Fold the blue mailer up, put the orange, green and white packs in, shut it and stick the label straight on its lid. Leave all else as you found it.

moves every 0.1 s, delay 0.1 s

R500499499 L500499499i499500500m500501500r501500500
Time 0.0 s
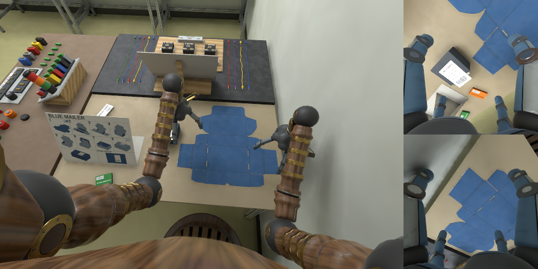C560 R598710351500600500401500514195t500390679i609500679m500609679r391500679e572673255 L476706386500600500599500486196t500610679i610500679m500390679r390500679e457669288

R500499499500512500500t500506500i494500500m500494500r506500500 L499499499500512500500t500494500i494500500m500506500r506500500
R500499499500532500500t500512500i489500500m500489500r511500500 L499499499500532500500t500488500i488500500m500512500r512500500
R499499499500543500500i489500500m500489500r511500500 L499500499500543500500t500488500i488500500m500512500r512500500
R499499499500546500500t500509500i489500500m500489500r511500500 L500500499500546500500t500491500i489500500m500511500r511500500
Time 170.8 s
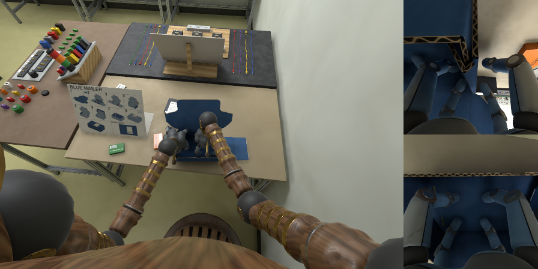C560 R511749374499600500429499570074t500453679i547500679m500547679r453500679e549666279 L471741386506578563428547448054t500547679i539491680m500474679r455500679e431673247

hold
Rr484506505 Li491509499
Ri503500501
Rt500503500
Rr485505504 Li490509498
Rm497508503
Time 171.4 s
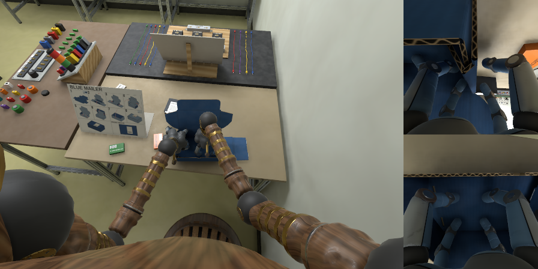C560 R511749374500600501429499570074t500453679i547500679m500547679r453501679e549666278 L471741386506578563428547448054t500547679i538490681m500473679r455500679e431673247

Li490509498
Rm497508502 Li489509498
Rr484505504
Rm497509502
Li488510498
hold
Ri503499502r484504504
Li487510497
Li487510497
Li486510497
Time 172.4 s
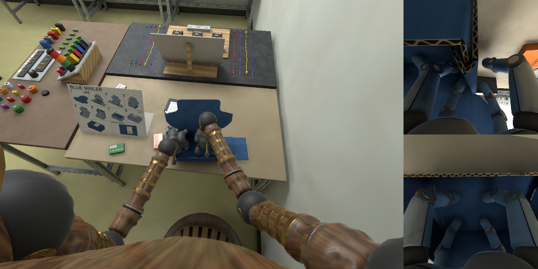C560 R511749374500600500429500570074t500453679i547500679m500547679r453501679e549666279 L472742386506578562428547448054t500547679i534490683m500474679r455500679e431673247

hold
Ri504499502 Li486510496
Rr483504504 Li485510496
hold
Rm497509503r483503504
Li485510496
Li484510496
hold
Rm497510503 Li484510496
Li483510495
hold
Ri504498502 Li482511495
hold
Li482511495
Rr482502503 Li481511495
Ri505498502 Li481511495
Li480511494
Rr483502504 Li479511494
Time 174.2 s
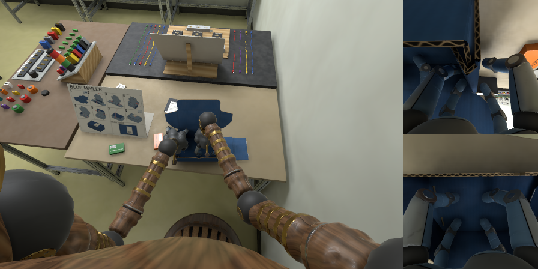C560 R511749374500600500429500570074t500453679i547500679m500547679r452501678e549666279 L472742386506578562428547448054t500547679i530489685m500474679r455500679e431673247

Lt500498500i484511493m500503499r503500500
Rr485501504 Lt500488496i470511483m500517491r517500494
Rm497511502 Lt500476490i454512469m500532480r534500485
Lt500468484i440512454m500542469r544500475
Rm497511503r486501504 Lt500477488i451512462m498537472r535498479
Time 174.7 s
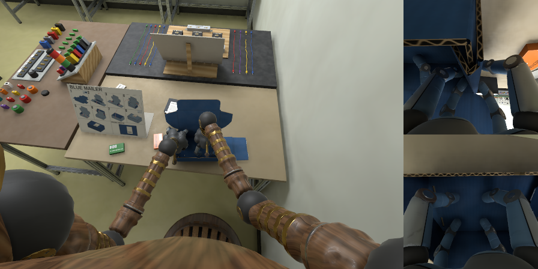C560 R511749374500600500429500570075t500453679i547500679m500548679r451501678e549666278 L472741387506577563428547449029t500532673i514488677m502483674r471505673e431673247

Lt500482491i455512465m498535474r530494482
Rt500502500r486500504 Lr526492484
Rm498509503 Li457512464
Lt500483490m500535473
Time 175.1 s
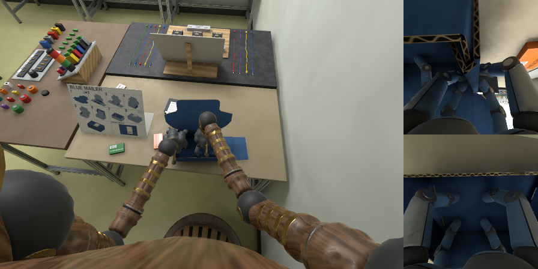C560 R511749374500600500429500570075t500453679i547500679m500548679r452501678e549666279 L472741387506577563427547450029t500531674i511488677m500483674r475509672e431673246

Rr487499505
Rm498508503
R502522496 Li458508464r526495483
R502512496r487498505 Lt500487494i468508474m500525482r519496489
R503498497e500502495 Lt500497501i495507492m500503497r504496500
R502480498t500500501i504498502m499507502r488497504e499501496 Lt500505505i520506501m500484504r489495507
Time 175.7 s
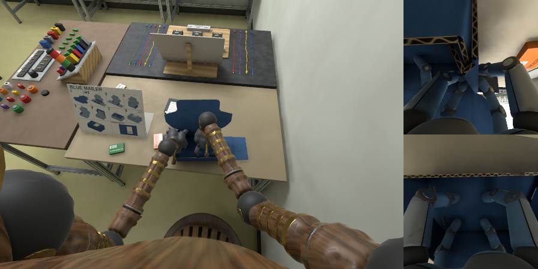C560 R511749373500600501429499570076t500455679i549499680m499551680r450502680e549666276 L472741386506577563427547450029t500531674i511487677m499482674r477511671e431673245

R501462500499500502500t500498500i499501499m501498499r493497501 Lt500507505i525507502m501481505r486494508
R502458501500499506500i496501499m502493498r508500497 Lt500508505i524508505r484494508
R505465499499499510500i496502498m502492497r512501496 Lt500504502i519508504r489493504
R509477499499500514500 Lt500501500i512508502r493492502
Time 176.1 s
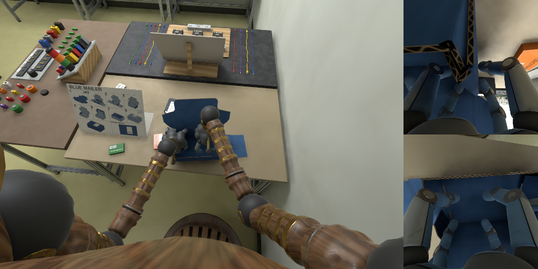C560 R512734372494600500428495570078t500453679i549499680m499551680r444499682e551667273 L470742385504578563428546448053t500538679i534492678m500465679r462505679e432673244

R511487499499500517500r506501498 Lt500499499i508509501r498493500
R511493499500500518500m500499500r503500499 Li505510501r501494500
R511495500500500518500 Lt500499500i502511501r504496499
R512496499500500518500 Lt500497499i497503499m500503499r507501497
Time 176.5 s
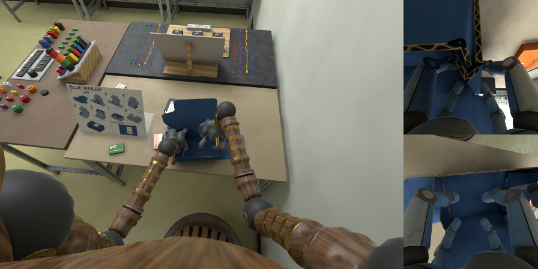C560 R515729372470595499431479570075t500453679i547500679m500547679r452500679e556669270 L470742385504578563428546448055t500538679i543499679m500464679r457498681e431673244

R512495499500500518500 Lt500495498i492499497m499507497r510502496
R512496499500500518500 Li491496497m499506498r510503496
R512497499500500518500
R513497499500500517500 Lr507501498
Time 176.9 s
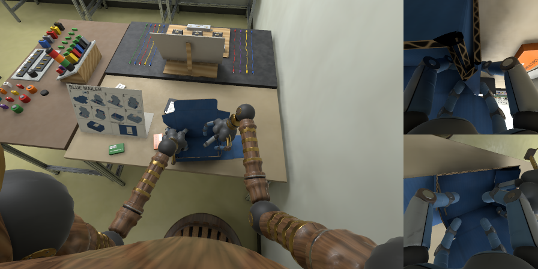C560 R519726373443582499441460570074t500453679i547500679m500547679r453500679e560670269 L470742385504578562428546448045t500534678i541496679m500469677r463502678e431673244

R513497499500499517500 Lt500499500i493502498r504498499
R513496499501500518500 Li493503498
R513497499501500518500 Lr502497499
R513498498500500517500 Li493504498
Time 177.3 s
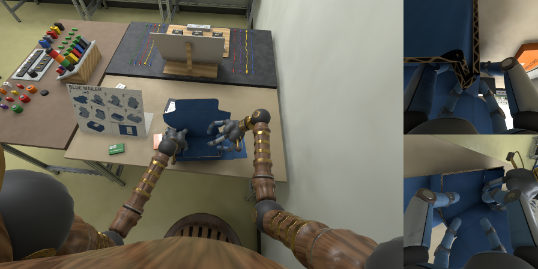C560 R523724373426567499451447570074t500453679i547500679m500547679r453500679e564669270 L470742385504578562428546448045t500534678i541496679m500470677r464501678e431673244

R513498499500500516500 Li494504498r502497500
R508499499500500511500 L500500499
Lt501500500r502498500
Li495503498m500499500
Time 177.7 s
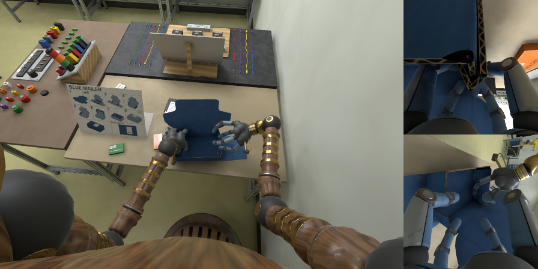C560 R527723373414551499462439570074t500453679i547500679m500547679r453500679e565669273 L470743385504578563428546448045t500534678i541497679m500470677r463500679e431673244

Lt500501501i496503499m500498501r501499500
hold
Lt500501500i497503499m500498501r500499500
L501499498
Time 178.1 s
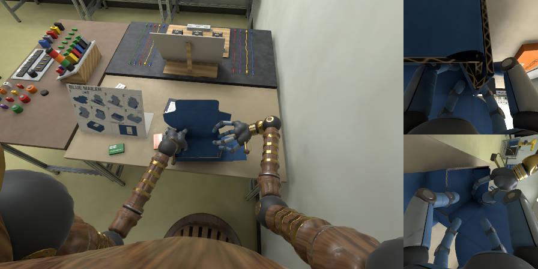C560 R527723373414551498462439570074t500453679i547500679m500547679r453500679e565669273 L470743385504578563428546448048t500535679i541498679m500468678r463501679e431673244

L501498497i498502499m500498500
hold
Lt500498499i495502498m500501499r501498499
Lt500497499i493502498m500503499r503498499
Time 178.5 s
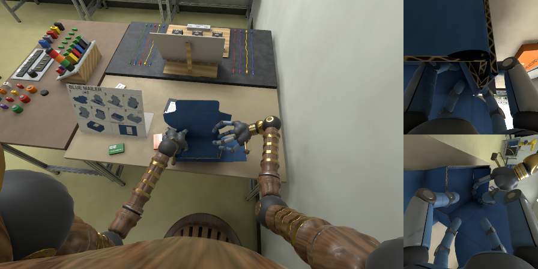C560 R527723373414552498462439570074t500453679i547500679m500547679r453500679e565669273 L470742384504578563428546448050t500536678i541498679m500467678r463501679e431673244

hold
Rt500497500i503500500m500503500r497500500 Li494502498
R500498499t500492500i508500500m500509500r492500500
R499497498t500491500i509500500m500509500r491500500 Lm500501500
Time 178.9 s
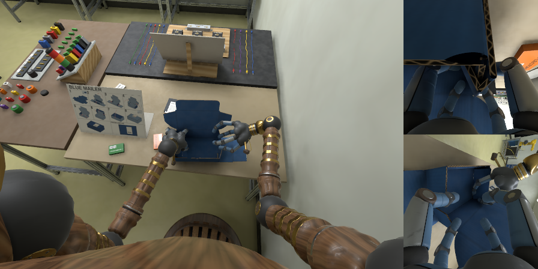C560 R527723373414552498462439570077t500451679i548500679m500548679r452500679e565669273 L470742384504578563428546448046t500535678i540498679m500469677r463500679e431673244

hold
R498498498500501499500
R498497499
R498497499
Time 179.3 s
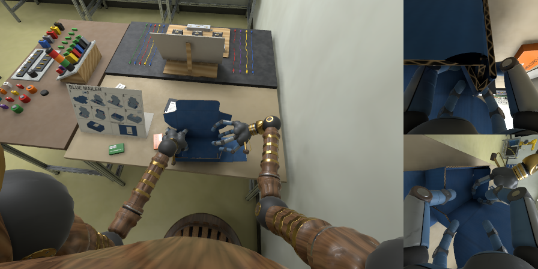C560 R526723372415552499462440570093t500444679i556500679m500556679r444500679e565669272 L470742384504578563428546448045t500535678i540498679m500470677r463500679e431673244

R499497499 Lt500499500m500499500r502500499
R499498498500501500500 Li495502498
R498498498 Lr501500499
R498498498 Lm500499501
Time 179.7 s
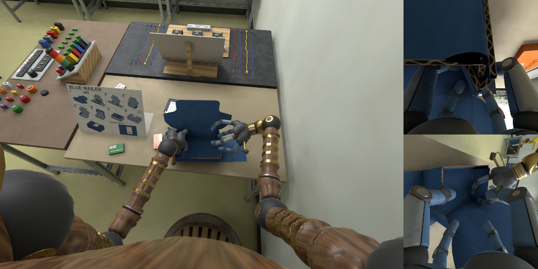C560 R526722372415553500463440571093t500443679i556500679m500556679r444500679e565669271 L470742384504578563428546448046t500535678i540498679m500469677r463500679e431673244

R499500499 Lt501500500i496502499m500499501r501499500
R500504499
R500505499
R500505499
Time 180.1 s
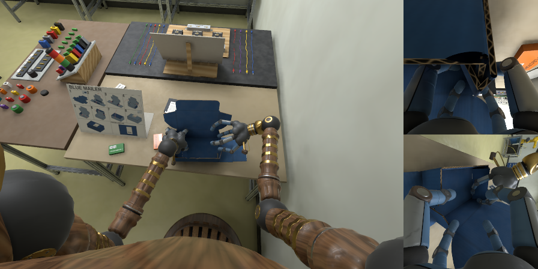C560 R525723372415552500463440570093t500443679i556500679m500556679r444500679e565669271 L470742385504578563428546448048t500535678i541498679m500468678r463500679e431673244

Li497502499m500499500
hold
Li498502499m500498500r500499500
Rr497498500 Lt500501500
R500500498
R500502498501500500500r496498501 Lt500499500i496502499m500501500r501499500
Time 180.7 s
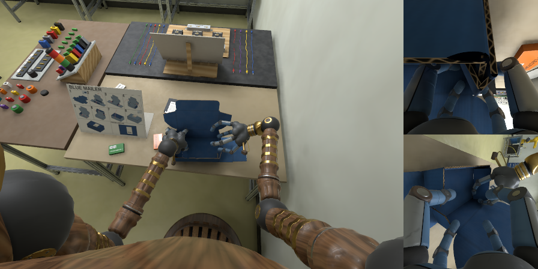C560 R525724372415553500463439570093t500443679i556500679m500556679r445501678e565669271 L470742385504578563428546448050t500536678i541498679m500467678r463500679e431673244

R500503497502500500500t500503500i497500500m500497500r501498501 Lt500497499i493502498m500503499r502499499
R500504497502501500500t500508500i492500500m500492500r503498501 Lm500504499r503499499
R500505498t500504500i490500500m500490500r504498500 Lt500497499i494501498
R500504499500500500500t500504500i495500500m500495500r505498500 L500499499m500501500
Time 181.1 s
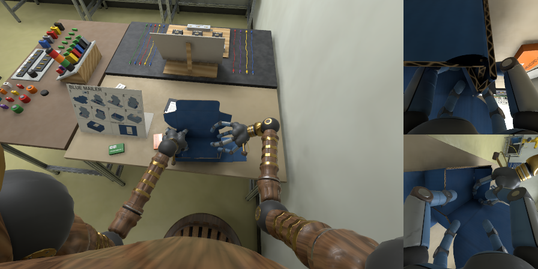C560 R525725372415553502463438569082t500450678i552500679m500552679r448503679e565670269 L470742385504578563428546448046t500535678i540498679m500469677r463500679e431673244

R500504499t500503500i495500500m500496500r504497500 Lt500499500i496501499r502500500
R500504499i497500499m500497499r503497500 Lt500501500i497502499m500498501r501500500
R500504499t500505499i490500497m500490497r508497498
R499504498t500509497i485500495m500484495r512496496 Lt500501500i498502499m500497501r500500499
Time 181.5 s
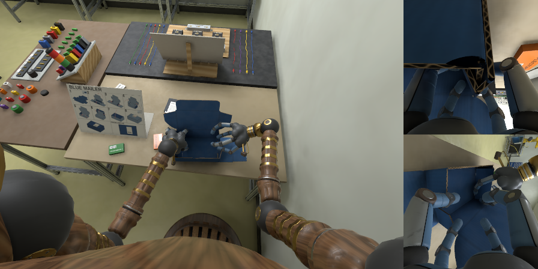C560 R525726372415553502462438569069t500456678i545500678m500545678r457504677e565670270 L470742385504578563428546448047t500535678i540498679m500469677r464500679e431673244

R499504498r511496497 Li499502499r501500499
Rt500504499i494500499m500494499r505497499
Rt500498502i502500502m500503502r498499502 Lt500498500i496502499m500502500r504499499
Rt500491503i513500504m500513504r488500504 Lt500497500i494502499m500503499
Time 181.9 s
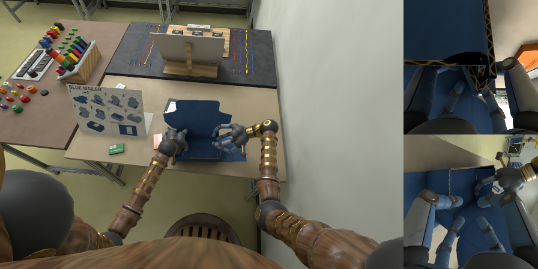C560 R525727372415553502463438569050t500463675i533500675m500533675r466500675e565670270 L470742384504578563428546448049t500536678i541498678m500467678r464501678e431673244

R501500499t500490504i512500504r488500504 Lt500497499i494502498
Rt500489503r487500503 Lt500498499i496502498m500501499
Rt500490503m500504501r488500503 Lt500500499i497502499m500499500r501499500
R500500499t500490502r487500503
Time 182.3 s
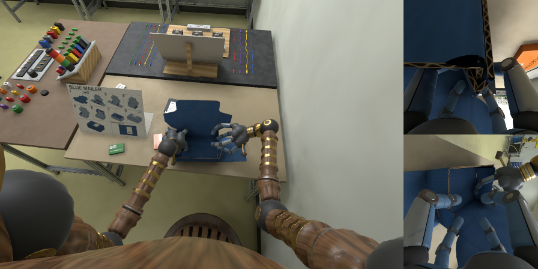C560 R525726372415553502462438569067t500458678i545500679m500545678r460500677e565670270 L470742385504578563428546448045t500534678i540498678m500470677r465500678e431673244

Rt500489503r487500504
Rr486500503 Lt500499500
Rt500492502r486500504 Li497501499
Rr486500504
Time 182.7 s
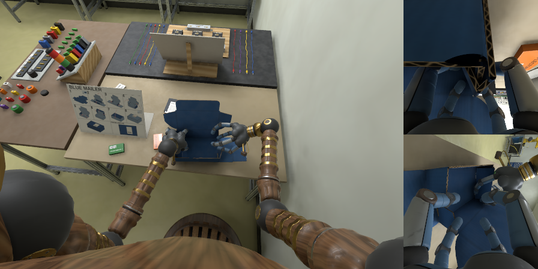C560 R525726373415553502462438569072t500454679i546500679m500546679r458500678e565670271 L470742385504578563428546448047t500535678i540498679m500469677r464501679e431673244

Rr485500504
R498506497r485500503 Lm500499501r501499500
R497508496r484500503 Lt500500501i498502499m500498501r500499500
R498508496
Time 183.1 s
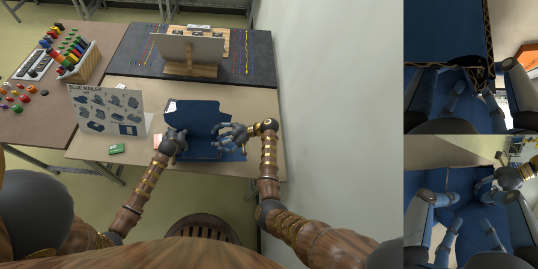C560 R525726373416553502462438569070t500456678i546500679m500546679r458501678e565670271 L470742385504578563428546448048t500535678i540498679m500468678r464501679e431673244

Rr482498504 Li499502499
Rt500490502r481497504 L500499500r499499500
Lt500500499i499502500m500499500
Rt500489503r480496504
Rr479496504
